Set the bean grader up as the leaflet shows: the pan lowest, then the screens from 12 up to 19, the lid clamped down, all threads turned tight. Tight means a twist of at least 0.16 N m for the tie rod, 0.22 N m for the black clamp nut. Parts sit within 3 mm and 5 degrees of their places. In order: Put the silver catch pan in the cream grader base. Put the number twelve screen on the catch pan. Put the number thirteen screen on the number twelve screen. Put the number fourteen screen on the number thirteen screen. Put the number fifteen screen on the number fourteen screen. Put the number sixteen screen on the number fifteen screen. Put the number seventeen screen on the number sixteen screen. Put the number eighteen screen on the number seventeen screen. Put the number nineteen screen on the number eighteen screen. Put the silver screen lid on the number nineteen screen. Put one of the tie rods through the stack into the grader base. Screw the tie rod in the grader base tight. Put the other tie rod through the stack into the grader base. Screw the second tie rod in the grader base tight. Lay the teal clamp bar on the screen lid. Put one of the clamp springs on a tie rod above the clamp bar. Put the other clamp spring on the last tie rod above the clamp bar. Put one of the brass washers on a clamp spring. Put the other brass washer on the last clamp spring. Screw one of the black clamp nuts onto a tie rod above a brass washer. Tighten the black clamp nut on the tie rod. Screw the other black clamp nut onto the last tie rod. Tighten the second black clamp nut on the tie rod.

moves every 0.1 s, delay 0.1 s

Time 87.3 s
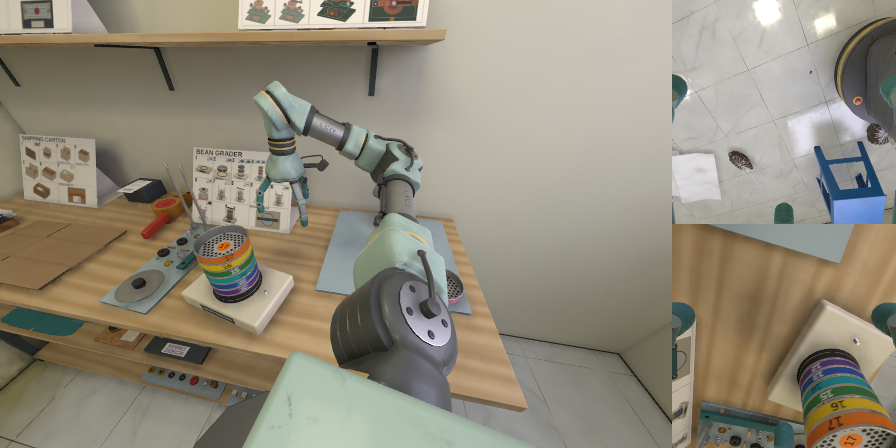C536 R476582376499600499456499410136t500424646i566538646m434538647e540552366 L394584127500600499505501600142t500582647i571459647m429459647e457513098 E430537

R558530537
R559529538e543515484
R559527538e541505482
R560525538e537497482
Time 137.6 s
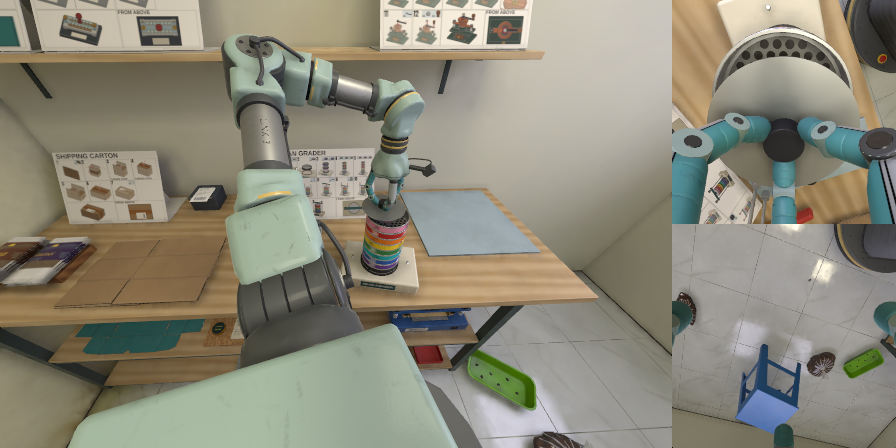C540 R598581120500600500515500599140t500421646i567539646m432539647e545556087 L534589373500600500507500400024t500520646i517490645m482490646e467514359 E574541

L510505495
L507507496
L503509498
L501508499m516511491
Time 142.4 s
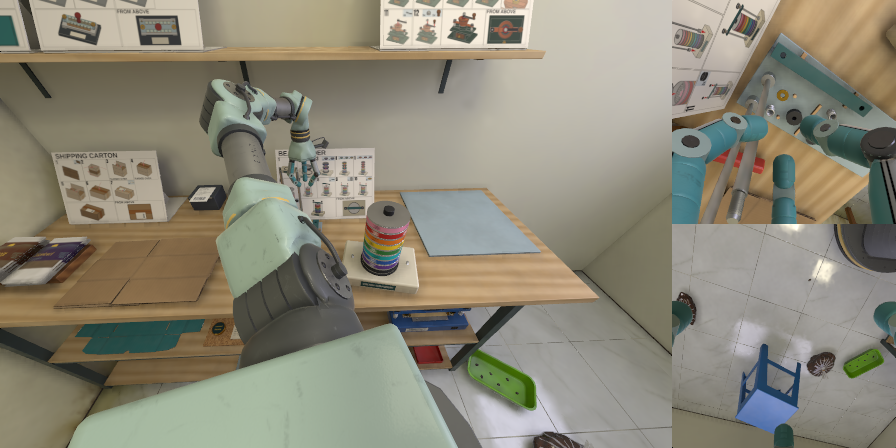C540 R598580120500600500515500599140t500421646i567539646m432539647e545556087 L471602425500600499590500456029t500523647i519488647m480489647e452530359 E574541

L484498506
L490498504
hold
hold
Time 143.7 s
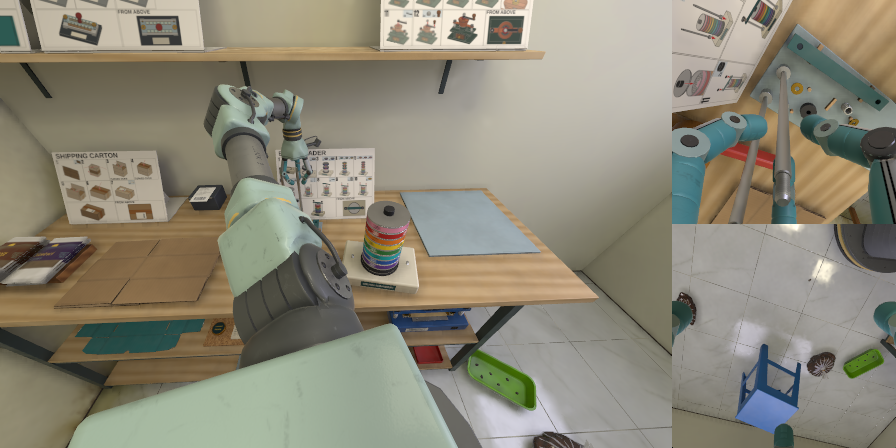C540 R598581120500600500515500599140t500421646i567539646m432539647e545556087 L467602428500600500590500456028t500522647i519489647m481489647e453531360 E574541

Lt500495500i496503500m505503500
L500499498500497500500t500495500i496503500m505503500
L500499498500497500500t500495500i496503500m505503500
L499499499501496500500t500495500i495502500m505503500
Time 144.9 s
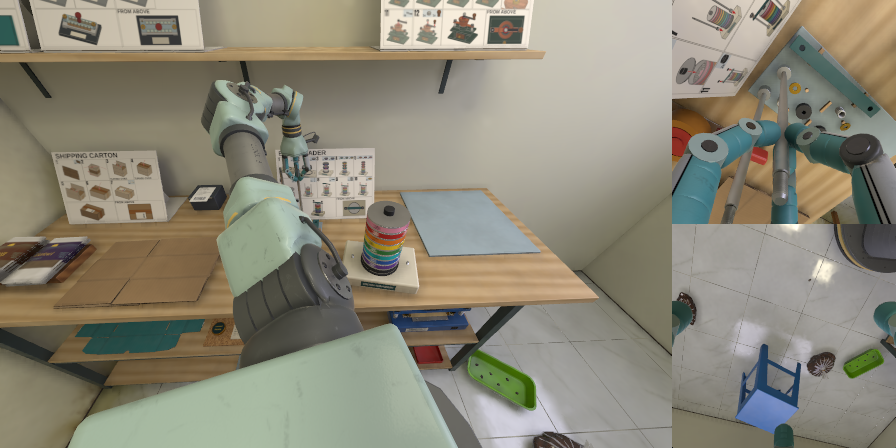C540 R598580119500600500515500599140t500421646i567539646m432539647e545556087 L467597427500600500594500466004t500509646i510494646m492496646e453527358 E574541

L508485481500497499500e487487489
L511489477500497499500m519509487
L514491474500496500500
L518492472500495500500
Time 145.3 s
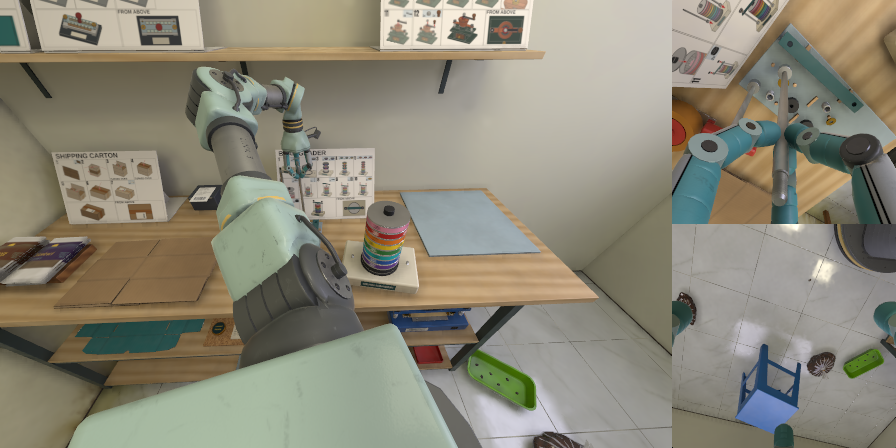C540 R598581120500600500515500599140t500421646i567539646m432539647e545556087 L470593422500600500595500469004t500509646i510494646m492496646e449524355 E574541

L521493470500495500500
L526492467500494500500
L532491465500492500500
L541487465500490499500
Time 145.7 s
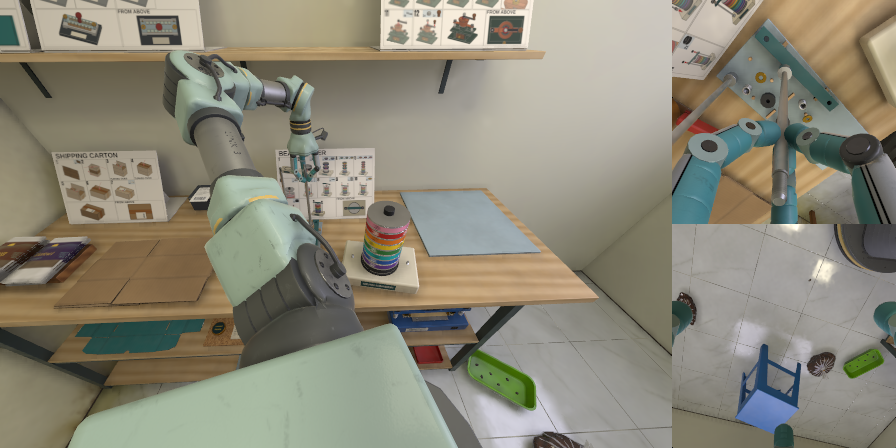C540 R598580120500600500515500599140t500421646i567539646m432539647e546556087 L479591410500600500597501477004t500509646i510494646m492496646e444516349 E574541

L549485467499489499500e507492500
L551482474499489499500
L550482482499489500500
L545481490500490500500
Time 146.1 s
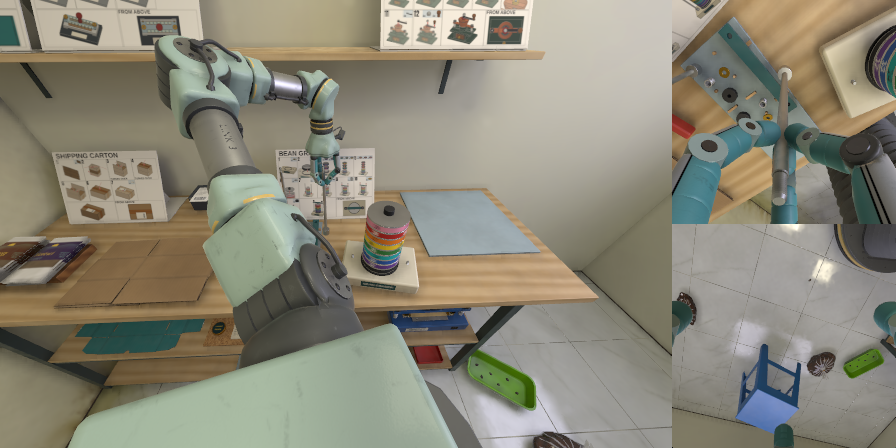C540 R598581120500600500515500599140t500421646i567539646m432539647e546556087 L496586399500600500600500490004t500509646i510494646m492496646e449513351 E574541

L542481494500490499500
L539482497500491499500
L537482498500491499500
L535483498500492500500
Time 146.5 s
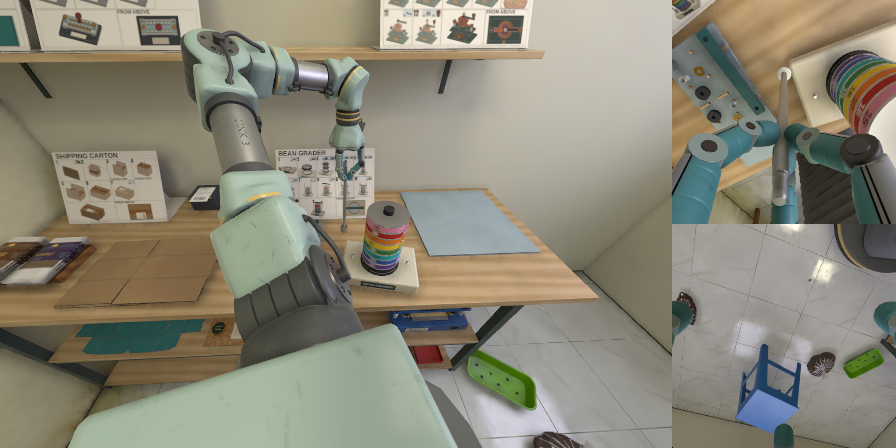C540 R598581120500600500515500599140t500421646i567539646m432539647e545556087 L510580397500600500600500501004t500509646i510494646m492496646e455512353 E574541

L535483499500492499500
L535484499500492499500
L535484499500492499500
L536484498500492500500
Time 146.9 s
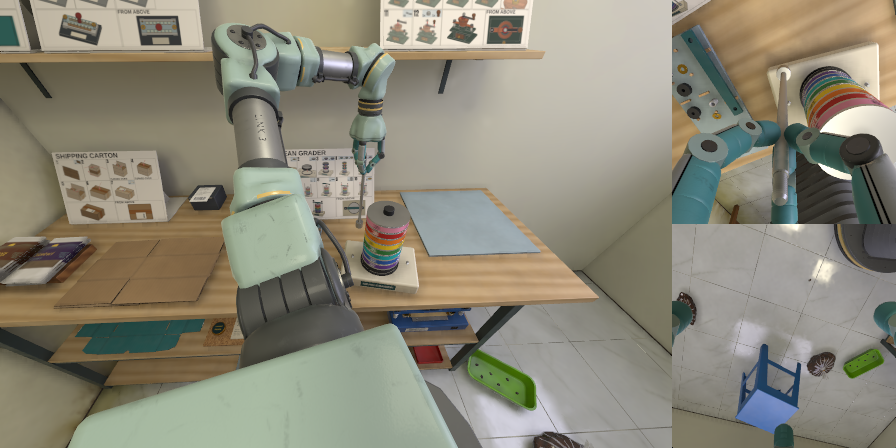C540 R598581120500600500515500599140t500421646i567539646m432539647e545556087 L525574396500600500599500513004t500509646i510494646m492496646e469510357 E574541

L537484497500492500500
L539484495500491499500
L542486492500491499500
L547489484500490499500
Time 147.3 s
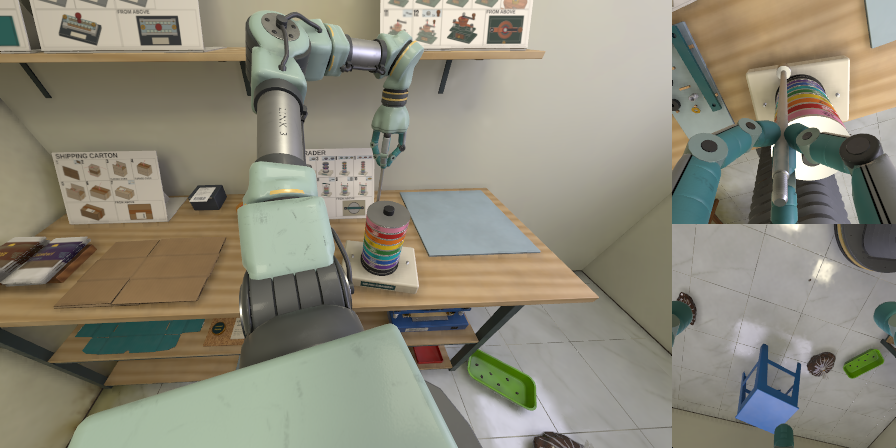C540 R598581120500600500515500599140t500421646i567539646m432539647e545556087 L539569395500600500597500523004t500509646i510494646m492496646e482506357 E574541

L551495474500489499500e540493498
L548503464501489499500e532496498
L540510458500489499500
L528516458500491499500t500487493m519508488
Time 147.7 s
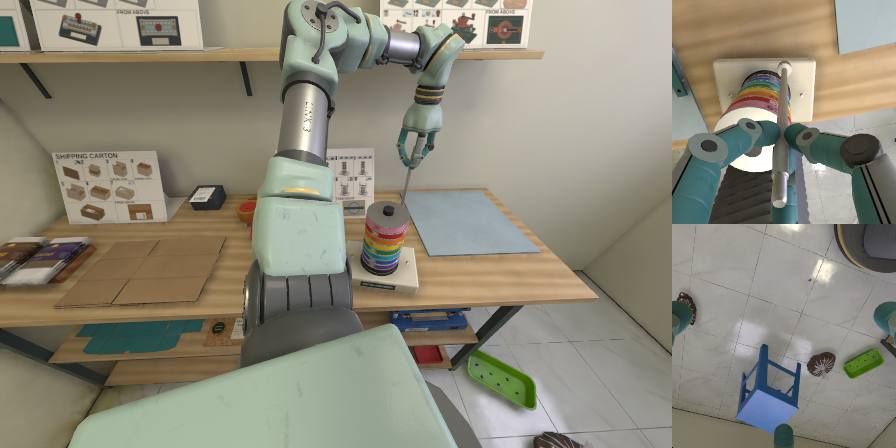C540 R598581120500600500515500599140t500421646i567539646m432539647e545556087 L555568388500600500594500535004t500509646i510494646m492496646e492504356 E574541

L519519462500492499500i480511487
L512522468500494499500
L508523475500495499500
L505522482500496500500
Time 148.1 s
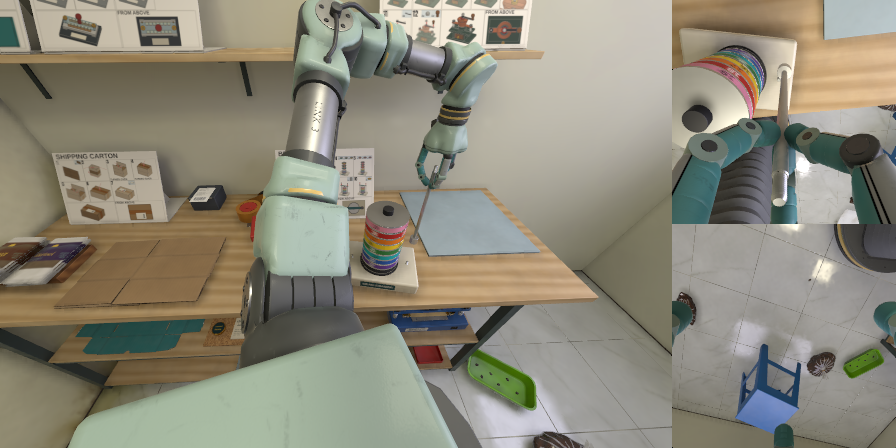C540 R597581120500600500515500599140t500421646i567539646m432539647e545556087 L564575374500600500590500544004t500509646i511494646m492495646e497504356 E574541

L502520488500497500500
L500516494
L499512497
hold
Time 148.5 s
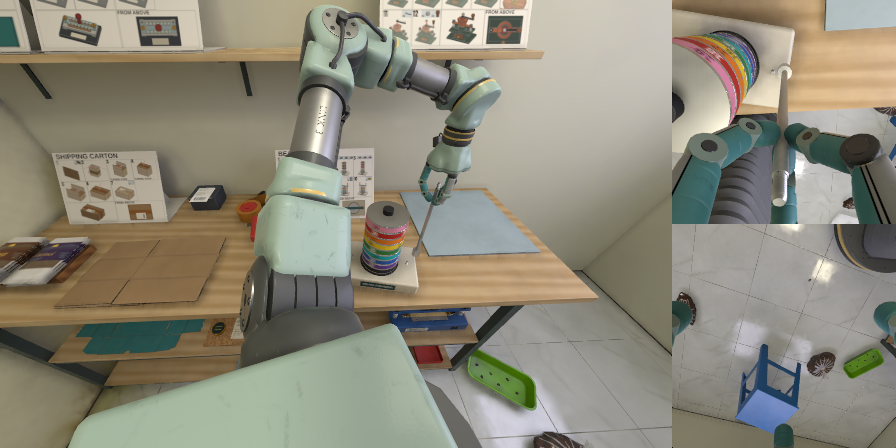C540 R597581120500600500515500599140t500421646i567539646m432539647e545556087 L566584368500600500588500548004t500509646i511494646m492495646e498507358 E574541

L498501500
hold
hold
hold
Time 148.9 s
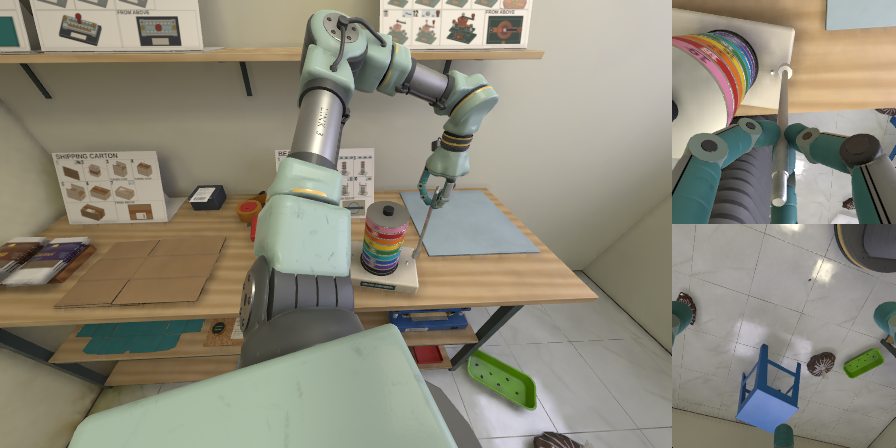C540 R597581120500600500515500599140t500421646i567539646m432539647e545556087 L566585368500600500588500548004t500509646i511494646m492495646e498507358 E574541

hold
hold
hold
hold
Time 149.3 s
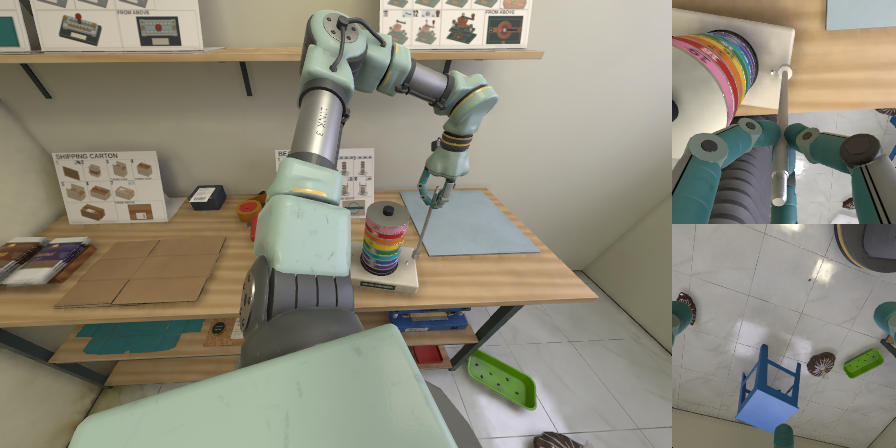C540 R597581120500600500515500599140t500421646i567539646m432539647e545556087 L566585368500600500588500548004t500509646i511494646m492495646e498507358 E574541

hold
L496499499
L494500499
L491502498
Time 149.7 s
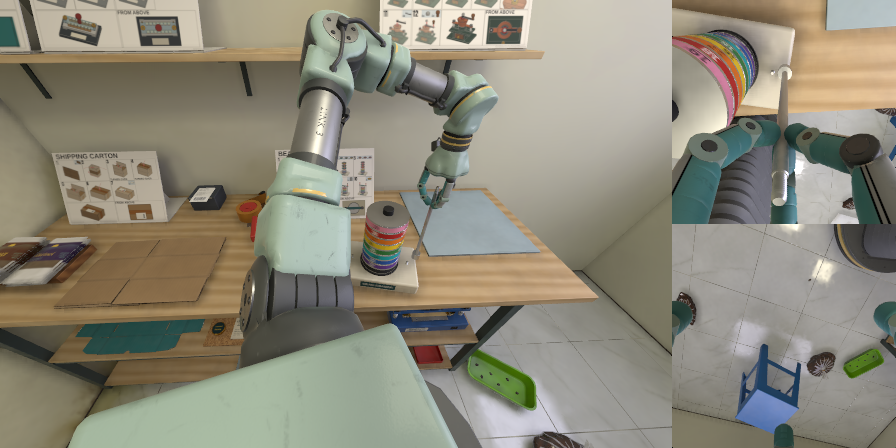C540 R597581120500600500515500599140t500421646i567539646m432539647e545556087 L565586368500600500588500548004t500509646i511494646m492495646e498508358 E574541

L490502497
L489502497
L489502497
L490502497
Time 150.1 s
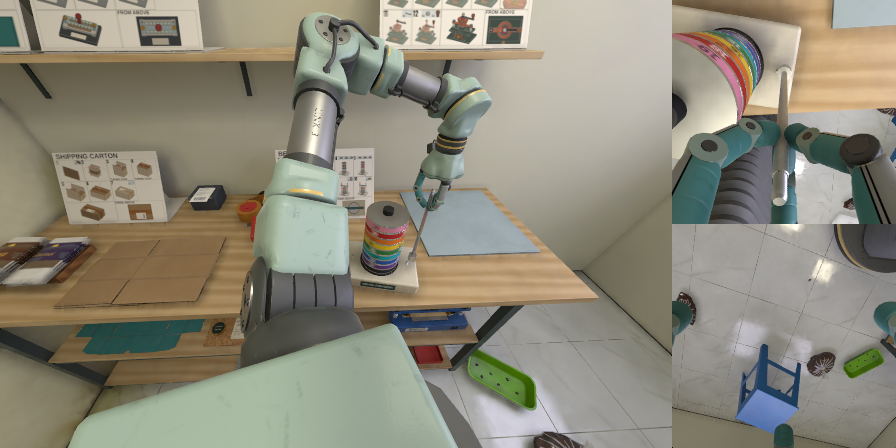C540 R597581120500600500515500599140t500421646i567539646m432539647e545556087 L562587368500600500588500548004t500509646i511494646m492495646e494508359 E574541

L491502497
hold
hold
hold
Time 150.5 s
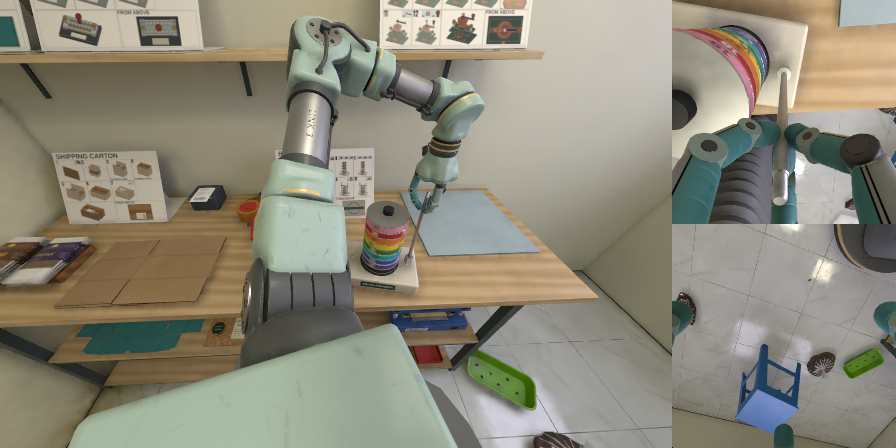C540 R597581120500600500515500599140t500421646i567539646m432539647e545556087 L560588367500600500588500548004t500509646i511494646m492495646e492509359 E574541

hold
Lt501487493i479510486m518508488
L498498500
L498499500
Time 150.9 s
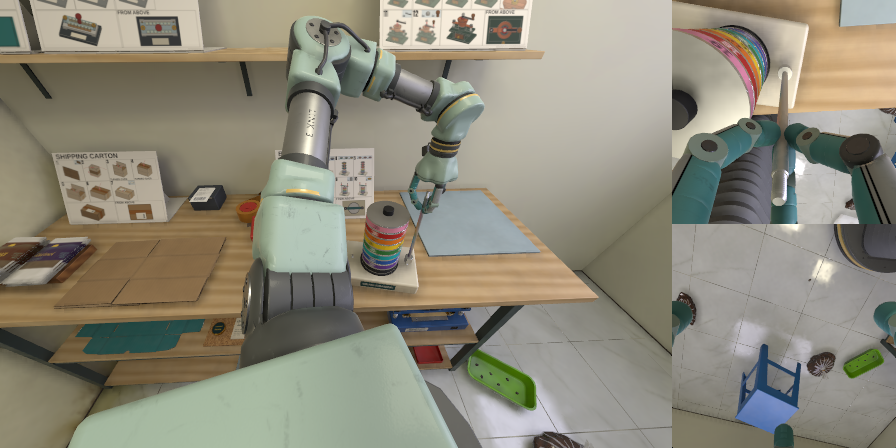C540 R597581120500600500515500599140t500421646i567539646m432539647e545556087 L560588367500600500588500548004t500509646i510494646m492495646e492509359 E574541

hold
L498501500
L498502500
hold
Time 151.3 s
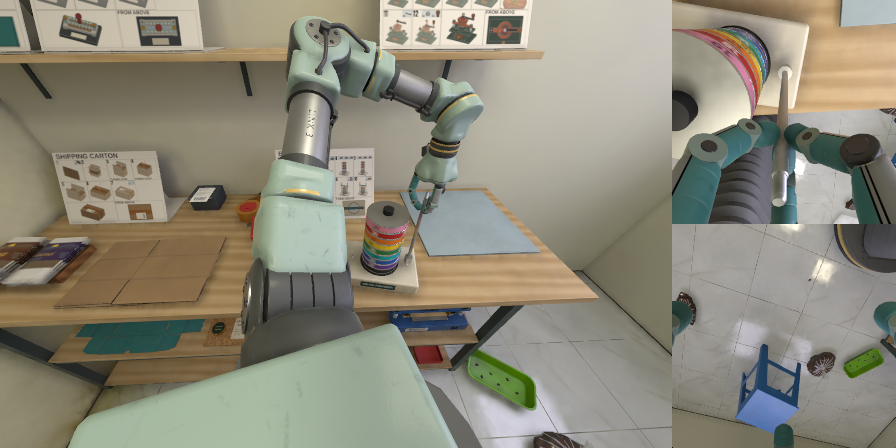C540 R597581120500600500515500599140t500421646i567539646m432539647e545556087 L560589367500600500588500548004t500509646i510494646m492495646e492509359 E574541

Lt501488493
hold
hold
L501500500
L502502500
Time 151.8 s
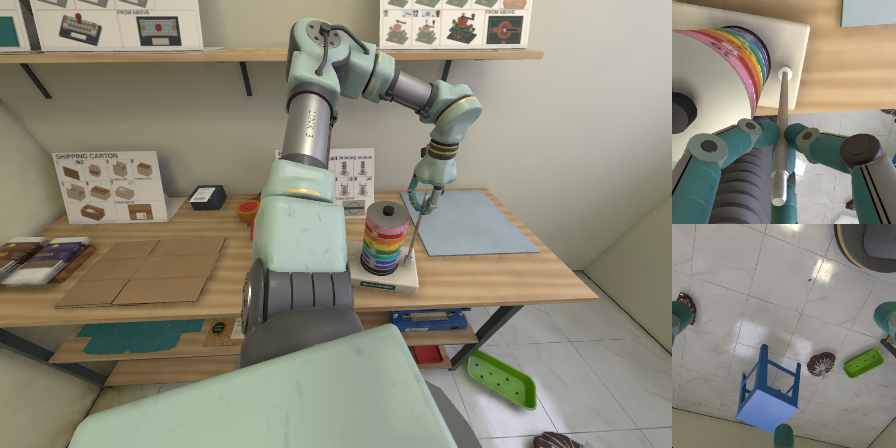C540 R597581120500600500515500599140t500421646i567539646m432539647e545556087 L560589367500600500588500548004t500509646i510494646m492495646e492510359 E574541

L502503500500505500500
L500503499500512500500t501488493
L499501499500531500500t501488493
L498499499500549500500t501488493i480511485m519508488e499506503
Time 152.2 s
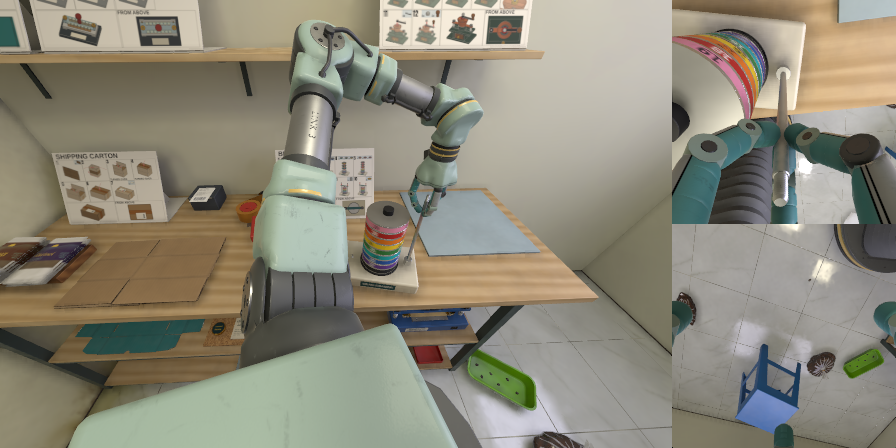C540 R597581120500600500515500599140t500421646i567539646m432539647e545556087 L560591367500600500592500540004t500509646i510494646m492495646e493510360 E574541

L498499500500561500500t501488493
L498499500500565500500
L498499500500566500500
L498499500500566500500t501487493i481513486m520507488
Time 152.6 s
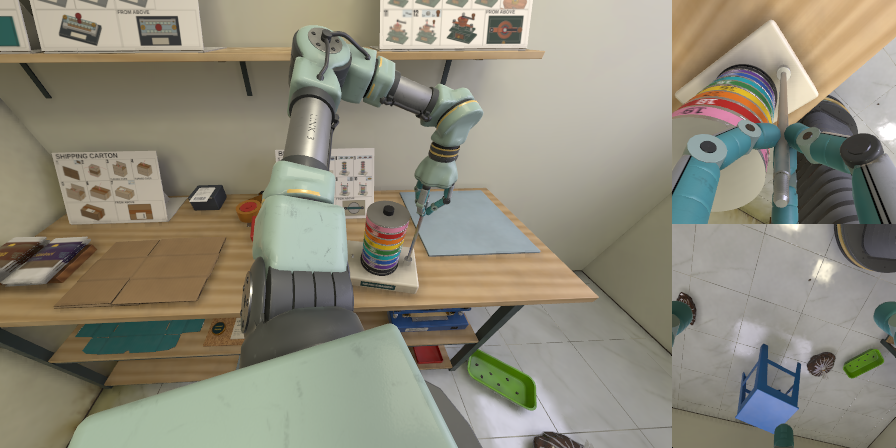C540 R597581120500600500515500599140t500421646i567539646m432539647e545556087 L560591367500600500594500467004t500509646i509493646m491496646e493511360 E574541

L498499500500565500500
L498499500500565500500
L498499500500566500500
L498499501500566500500
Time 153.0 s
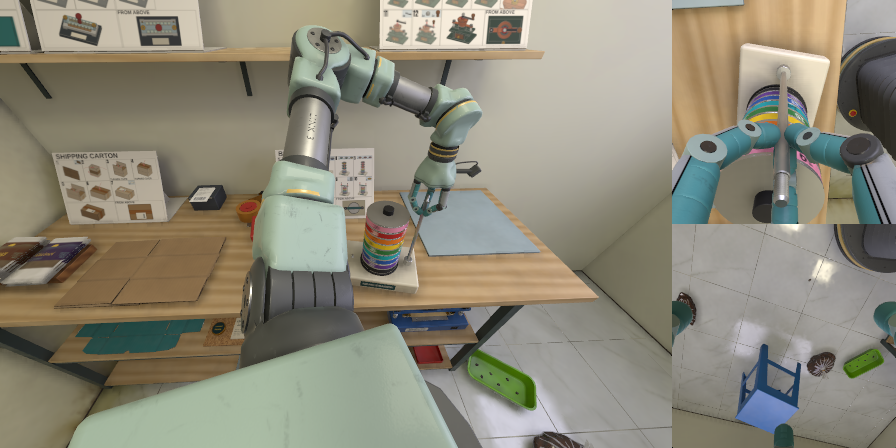C540 R597581120500600500515500599140t500421646i567539646m432539647e545556087 L560591367500600500530500405004t500509646i509494646m492496646e493511361 E574541

L498499501500566500500e500504502
L498499501500565500500
L499499501500565500500
L499499501500562500500t501487493i482513486m520506488
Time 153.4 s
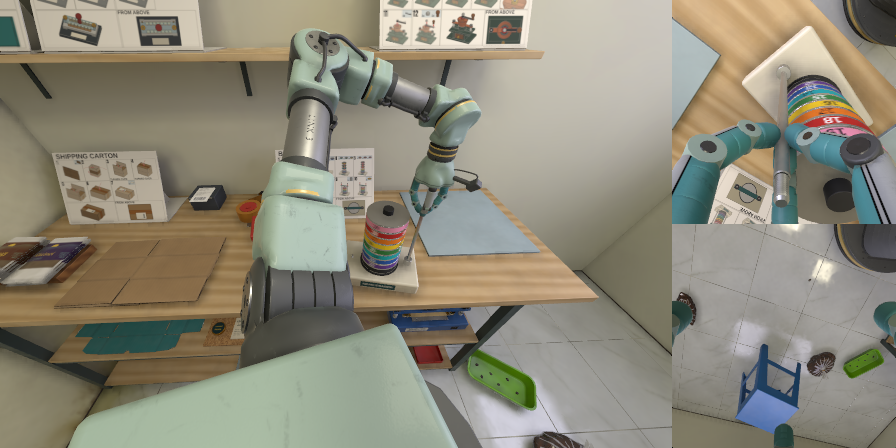C540 R597581120500600500515500599140t500421646i567539646m432539647e545556087 L560591367500600500451500413004t500509646i509494646m492496646e492512361 E574541

L499499500500543500500
L499499500500521500500
hold
hold
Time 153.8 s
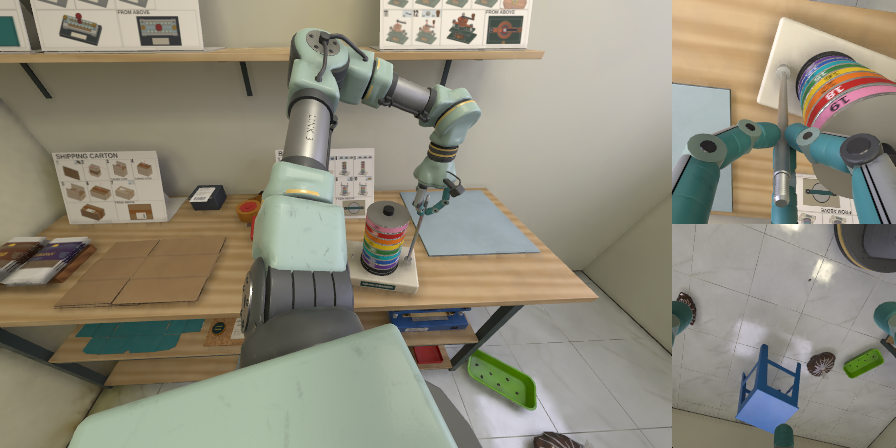C540 R598581120500600500515500599140t500421646i567539646m432539647e545556087 L560591367500600500422500438004t500509646i509494646m492496646e492512361 E574541

hold
L499500500500492500500t500493497i491507494m510503495
L499500500500482500500t500501500i499500500m501500500
L499500500500463500500t500501500i501499500m499499500
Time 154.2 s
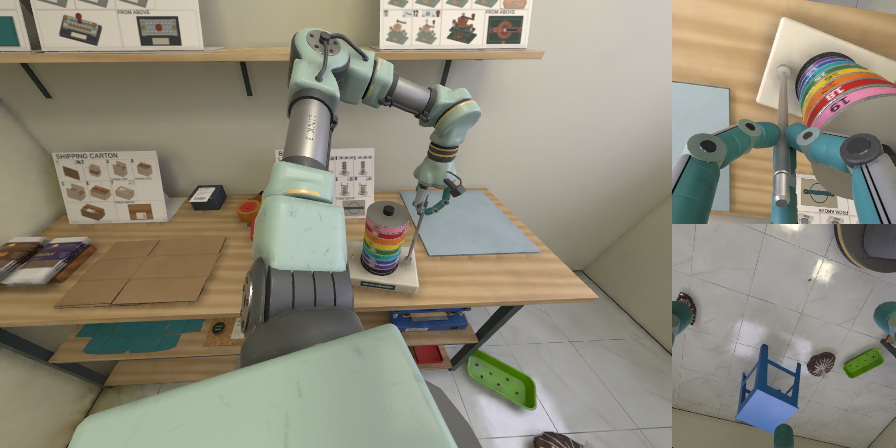C540 R598581120500600500515500599140t500421646i567539646m432539647e545556087 L560591367500600500428500431005t500510646i510494646m491496647e493512361 E574541

L500500500500446500500t500503500i502498500m498499500e502502501
L500500500500435500500t500503499i503498499m497498499
L499499500500432499500t500503500
L499499499500431499500t500502500i501500500m497499500
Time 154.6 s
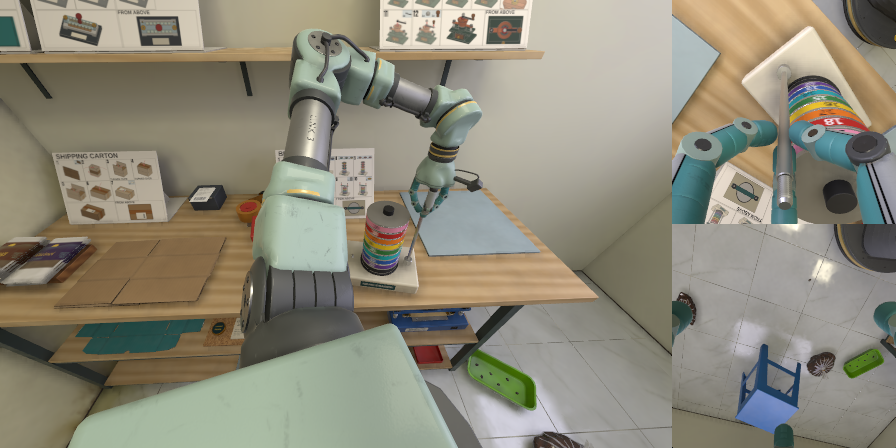C540 R598581120500600500515500599140t500421646i567539646m432539647e545556087 L560591367499600500482500402011t500513646i513492646m489494646e493512361 E574541

L498498499500431499500i499500500m498499500
L498499499500431500500t500501500i500500501m498499500
L499499500500431500500t500501500
L499499500500431500500t500501500i501500501m499499500e502500500
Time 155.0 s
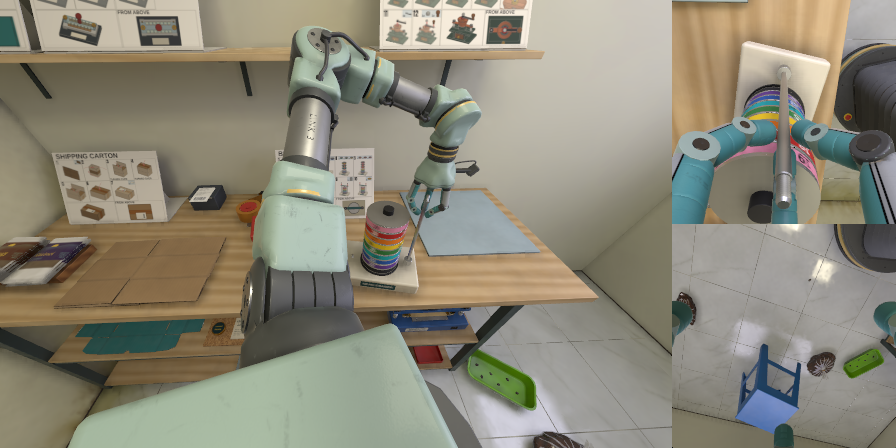C540 R598581120500600500515500599140t500421646i567539646m432539647e545556087 L560591367500600500571500430015t500515646i513492646m486493646e493511360 E574541

L499499500500431500500
L499499500500431500500t500501500
L499499500500431500500
L499498500500431500500
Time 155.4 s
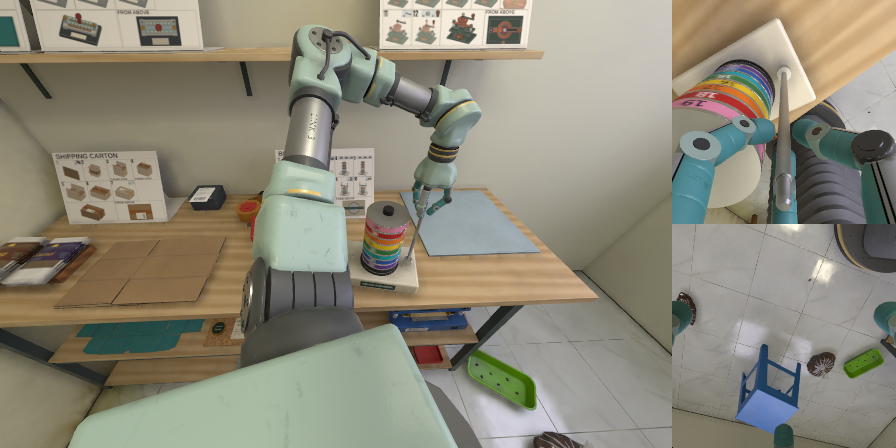C540 R597581120500600500515500599140t500421646i567539646m432539647e545556087 L560591367500600500600500498016t500516646i514492647m486492646e493511360 E574541

L498498500500431499500e501500500
L499499500500431500500
L498499500500431500500
L499499500500431500500
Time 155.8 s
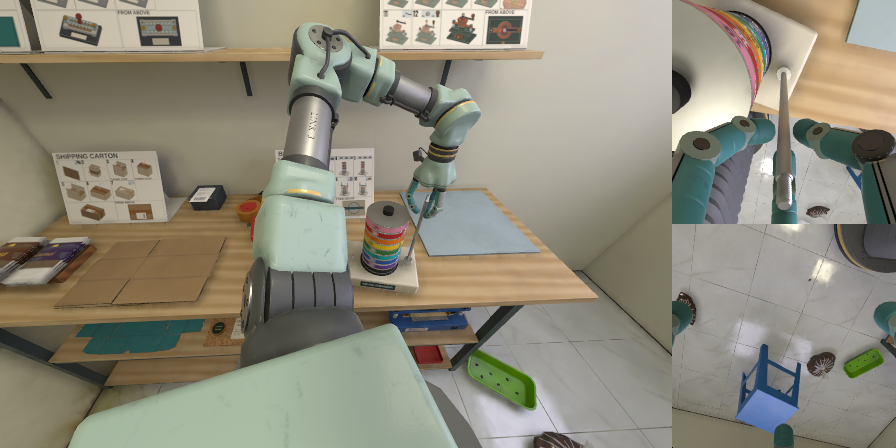C540 R597581120500600500515500599140t500421646i567539646m432539647e545556087 L560591367500600500566500575017t500516646i514492647m486492646e493511360 E574541

L499499500500431500500e502499499
L499499499500431500500
L499499499500431500500
L499498500500431500500
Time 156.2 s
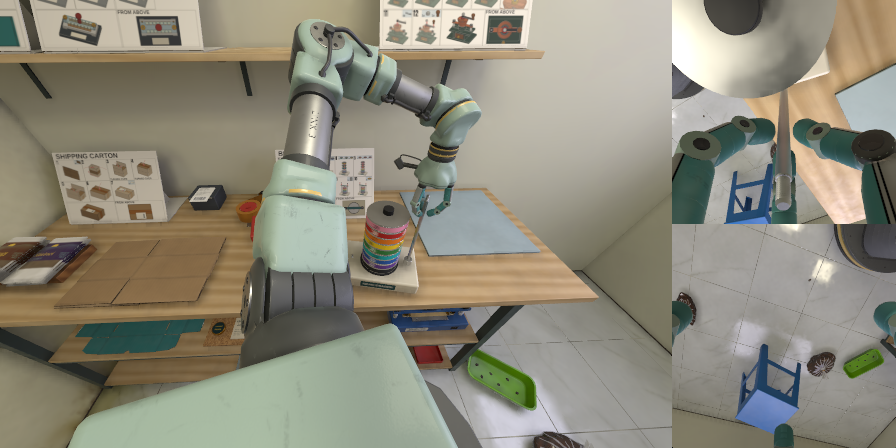C540 R597581120500600500515500599140t500421646i567539646m432539647e545556087 L560591367500600500486500599017t500516646i514492647m486492646e493510360 E574541

L499498500500431500500
L499499500500431500500e503498499
L498499500500431500500
L498499500500431500500
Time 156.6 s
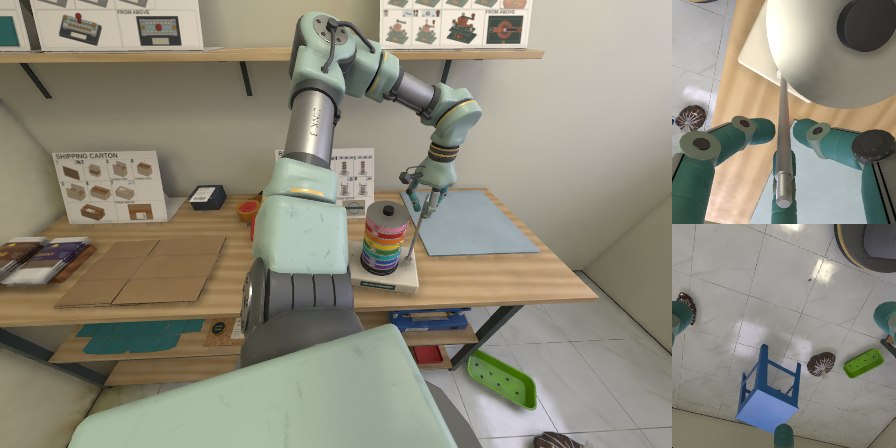C540 R598581120500600500515500599140t500421646i567539646m432539647e545556087 L560591367500600500410500544017t500516646i514492647m486492646e494508359 E574541

L498499500500435500500
L499499500500455500500
L499499500500478500500
hold
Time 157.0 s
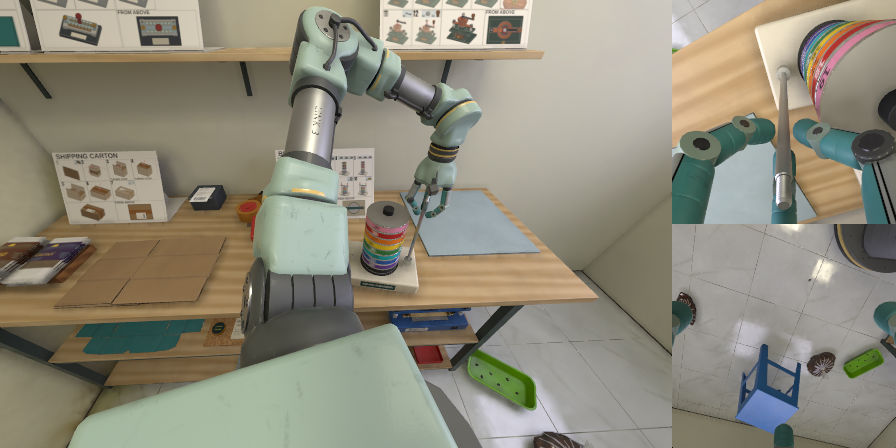C540 R597581120500600500515500599140t500421646i567539646m432539647e545556087 L560591367500600500401500484017t500516646i514492647m486492646e495507358 E574541

L499499500500499499500
hold
hold
L498499500500509500500t500496500i496502500m503501500
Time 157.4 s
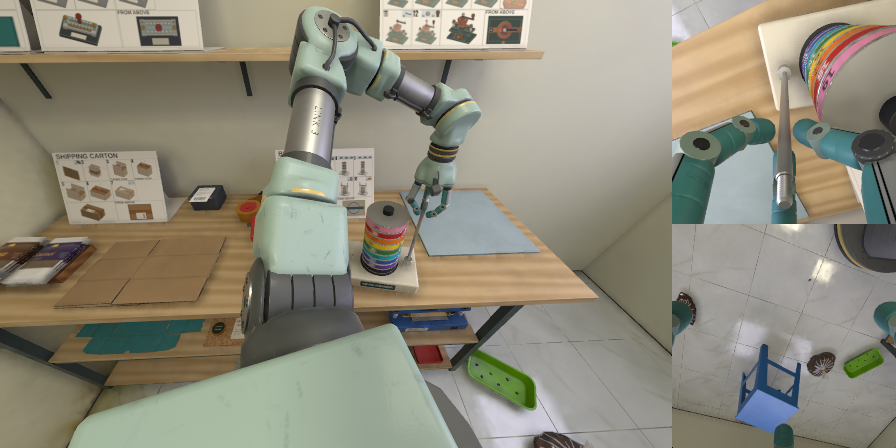C540 R597581120500600500515500599140t500421646i567539646m432539647e545556087 L560591367500600500401500483017t500516646i514492647m486492646e495507358 E574541

L498499499500520500500m504502500
L499499499500539500500t500496500i495503500
L499499500500555500500t500496500i495503500m504502500e500506503
L499499501500565500500t500496500i495503500m504502500
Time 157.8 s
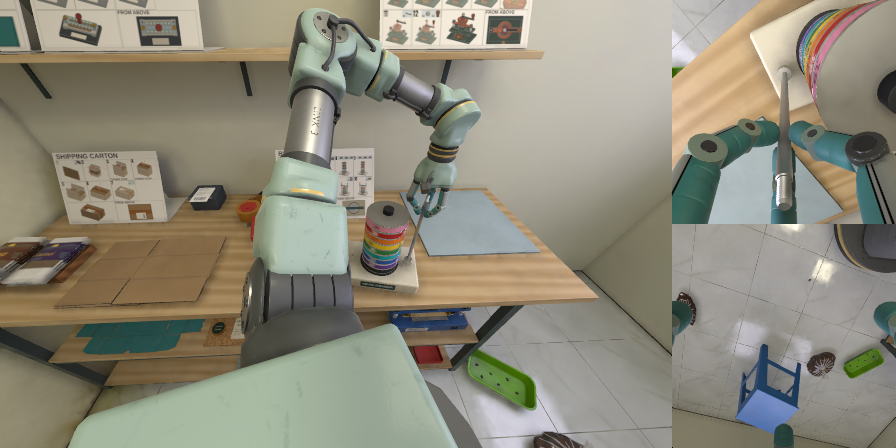C540 R597581120500600500515500599140t500421646i567539646m432539647e545556087 L560591367500600500403500524008t500512647i510494647m489494647e494508358 E574541

L499499501500568500500t500498499i496503498m504502498
L499499500500568500500t500491495i487509491m512507492
L499500500501569500500t500484490i479514483m520511485
L499499500501569500500t500482489i478516481m523511484
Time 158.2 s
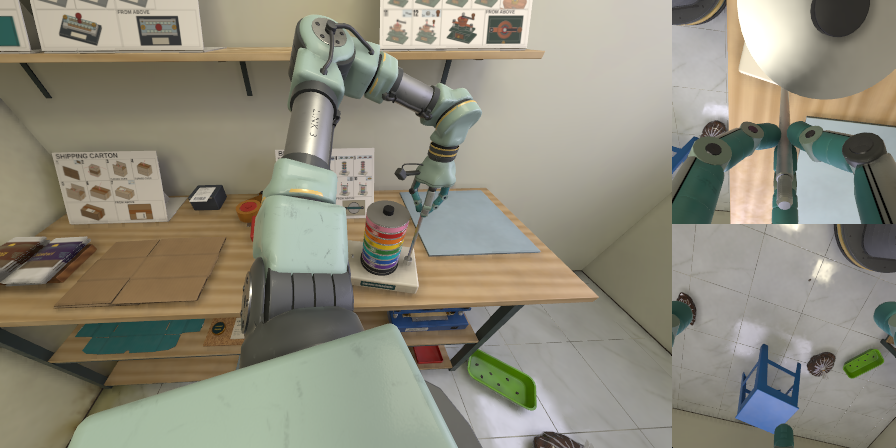C540 R597581120500600500515500599140t500421646i567539646m432539647e545556087 L560591367500600499445500584005t500511646i507493647m490496646e494509359 E574541

L499498500500569500500m522509485
L499498500500569500500i481517483e500505503
L499498500500569500500i481518483m523508485
L499498500500569499500
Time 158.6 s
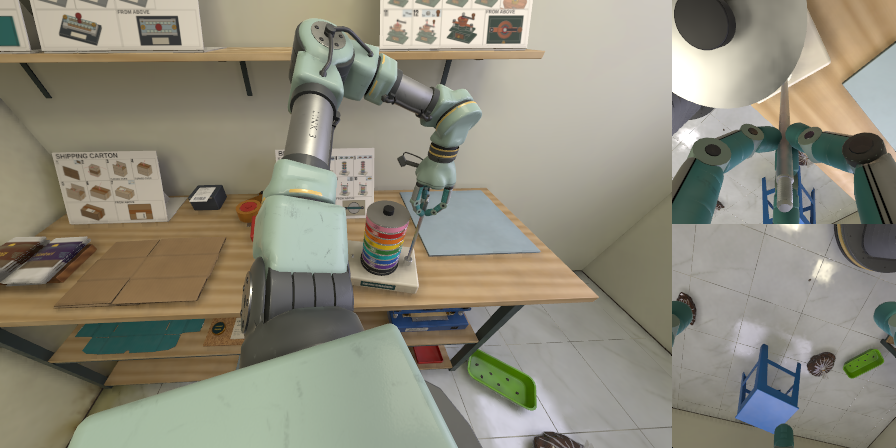C540 R598581120500600500515500599140t500421646i567539646m432539647e545556087 L560591367500600500529500596004t500510646i506493646m490497645e494510360 E574541

L499498500500569500500
L499498500500569500500i482519483m523508485
L499498500500569500500
L499498500500569500500
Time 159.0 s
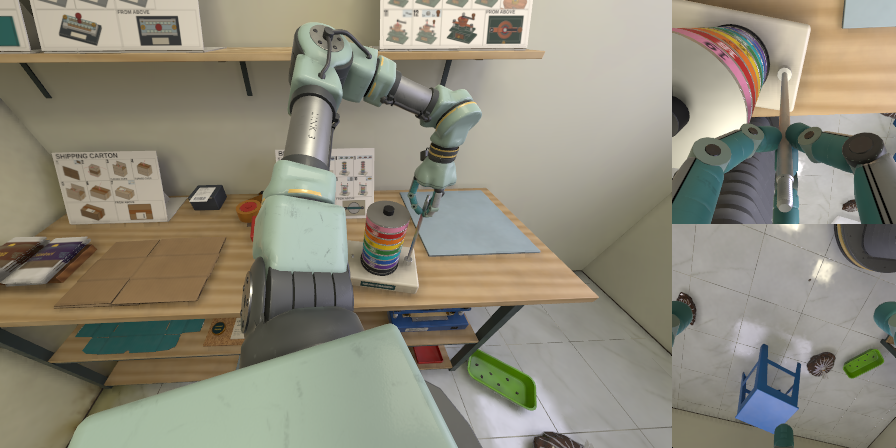C540 R598581120500600500515500599140t500421646i567539646m432539647e545556087 L560591367500600500595500530004t500510646i506493646m491497645e493511360 E574541

L499498500500569500500
L499498500500569500500i483520483m523507485e500504502
L499498500500569500500
L499498500500569500500
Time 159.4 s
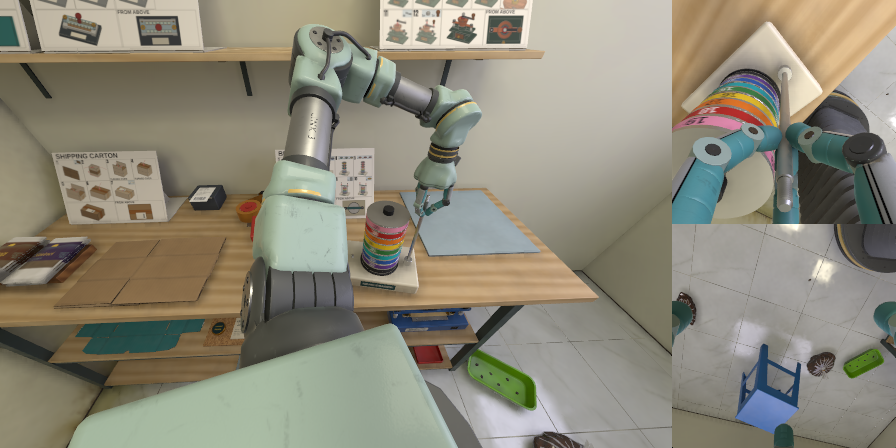C540 R597581120500600500515500599140t500421646i567539646m432539647e545556087 L560591367500600500590500456004t500510646i506494646m491497645e493511360 E574541

L499498499500569500500
L499498499500569500500i483521483m524506485
L499498499500569500500
L499498500500569500500
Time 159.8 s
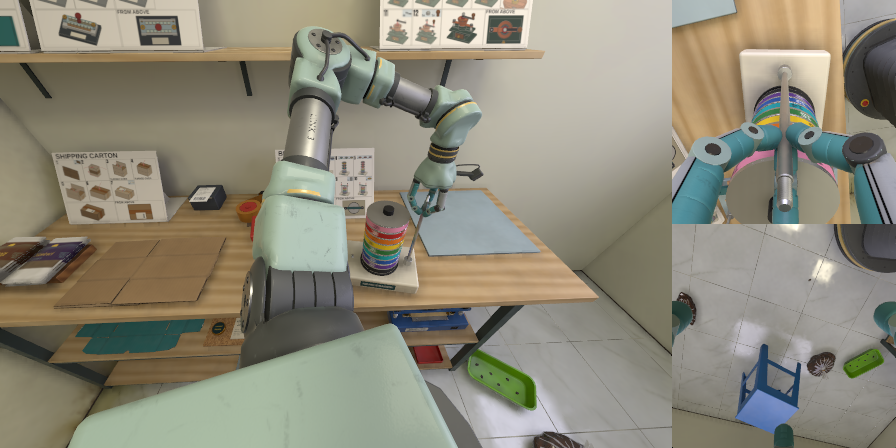C540 R597581120500600500515500599140t500421646i567539646m432539647e545556087 L560591367500600500515500401004t500510646i507494646m491496645e493512361 E574541

L499498500500569500500e501503502
L499498499500569500500
L499498499500565500500
L499498499500545500500
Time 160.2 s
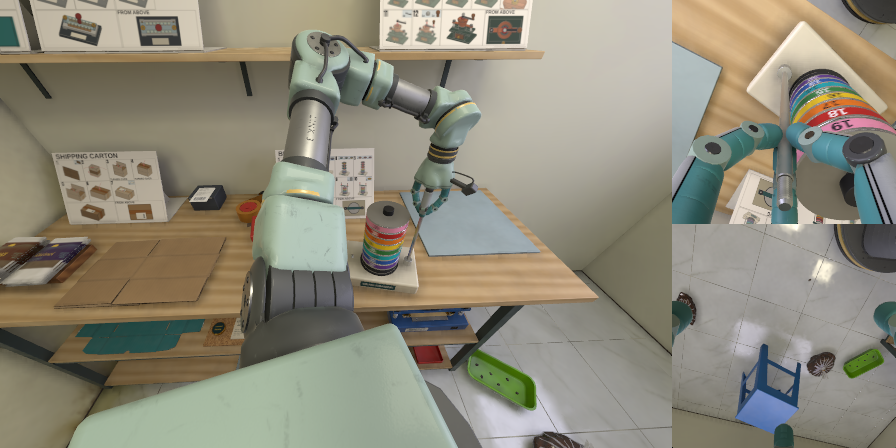C540 R597581120500600500515500599140t500421646i567539646m432539647e545556087 L560592367500600500443500418004t500511646i508495646m492496645e492513361 E574541

hold
Lt499485491i485520485m519504488
Lt499488494i489518489m516502492
L498498499500500500500t499488493i488518488
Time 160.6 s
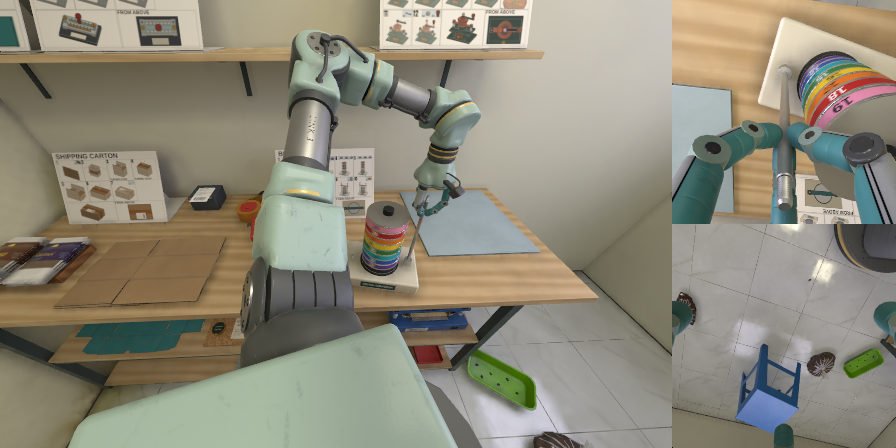C540 R597581120500600500515500599140t500421646i567539646m432539647e545556087 L560592367500600500422500438004t500511646i509495646m492495645e492513361 E574541

L498498499500499500500t500490494i488511491m512503493
L499498499500493500500t500496498i495504497m503503498
L499498499500482500500t500501500i499497500m497502500
L499498499500463500500t500502500i500497500m496501500
